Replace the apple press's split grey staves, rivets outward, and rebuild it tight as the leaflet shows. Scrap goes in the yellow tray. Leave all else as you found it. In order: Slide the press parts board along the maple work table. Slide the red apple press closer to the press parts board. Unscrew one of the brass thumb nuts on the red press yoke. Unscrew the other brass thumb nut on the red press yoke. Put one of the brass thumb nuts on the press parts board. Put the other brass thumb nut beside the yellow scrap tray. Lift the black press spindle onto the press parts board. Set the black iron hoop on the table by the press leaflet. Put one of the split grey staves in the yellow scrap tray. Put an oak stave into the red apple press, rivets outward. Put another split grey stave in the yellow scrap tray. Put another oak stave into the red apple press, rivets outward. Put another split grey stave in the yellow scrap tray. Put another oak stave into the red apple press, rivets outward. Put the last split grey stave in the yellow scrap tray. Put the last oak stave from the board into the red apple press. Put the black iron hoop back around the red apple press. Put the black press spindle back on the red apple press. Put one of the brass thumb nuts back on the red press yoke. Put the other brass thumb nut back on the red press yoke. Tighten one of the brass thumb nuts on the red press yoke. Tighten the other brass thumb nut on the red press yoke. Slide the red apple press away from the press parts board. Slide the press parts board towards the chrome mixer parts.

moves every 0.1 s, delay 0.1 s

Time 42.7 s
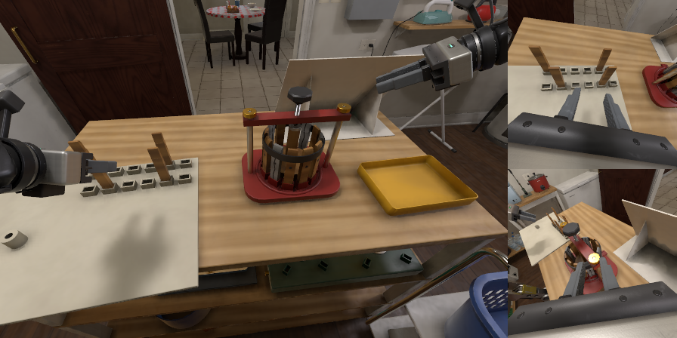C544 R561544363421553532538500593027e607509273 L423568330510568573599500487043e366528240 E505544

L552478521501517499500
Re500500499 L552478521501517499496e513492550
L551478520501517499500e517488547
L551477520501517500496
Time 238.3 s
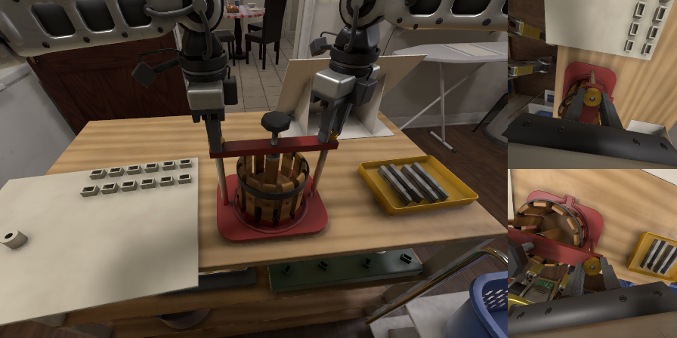C544 R533560340500600500585500553030e584501289 L477560333500600500499500600029e411511305 E505544

R501500500500554500500e496489497 L499500500501554500500
R501500500500554500500 L499500500501554500500
R501500500500554499500 L499500500500554500500e499502500
R501500500500554499500 L499500500500554500500
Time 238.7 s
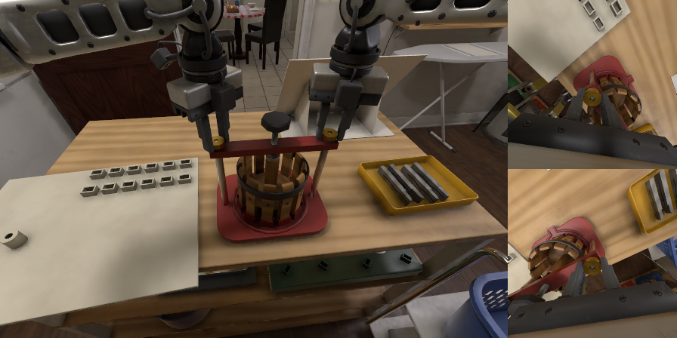C544 R533561340500600500596500474030e583497288 L478560333500600500573500569029e411514306 E505544

R500500500500554500500 L499500500501554500500
R500500500500554500500 L499500500501554500500
R500500500500554500500 L499500500500554500500
R500500500500554500500 L499500500500554501500
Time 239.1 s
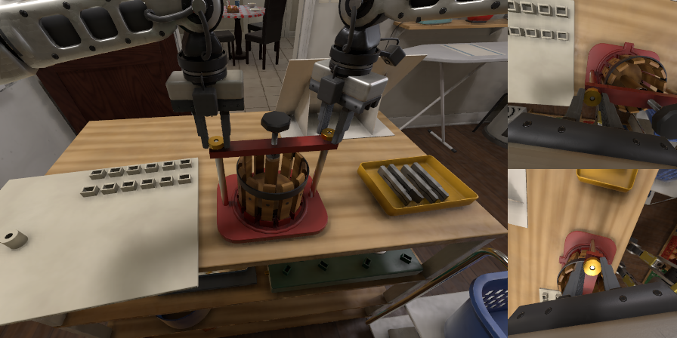C544 R533561340500600501546501411029e581493287 L477560333500600500600500494029e411515306 E505544

R500500500500551500500e492488496 L499500500500550501500
R500500500500532500500 L499500500500531501500
L499500500500511500500
hold
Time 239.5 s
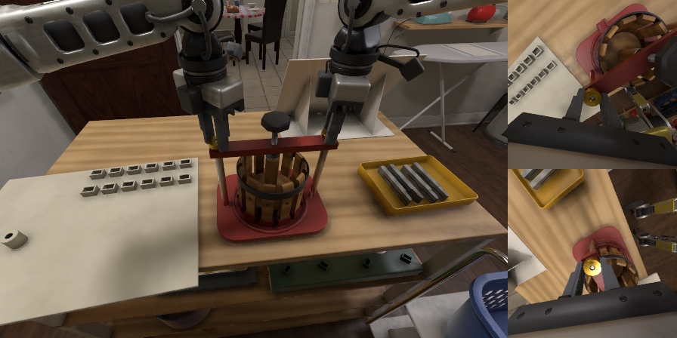C544 R533561340500600500480500402029e578489285 L478561333500600500574500433029e411517307 E505544

hold
R500500500500500500516 L499500500500500501516
hold
hold
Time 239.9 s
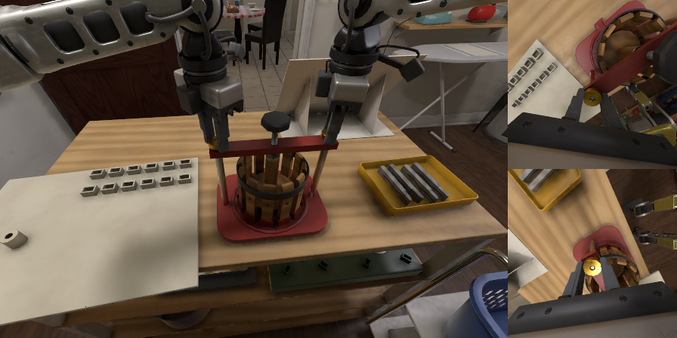C544 R533561340500600500479501402037e578489285 L477560333500600500573500431043e411517307 E505544

L500500500
R500500500500496500500 L500500500500496500500
R500500500500477500500 L500500500500477500500e500494499
R500500500500457500500 L500500500500457500500
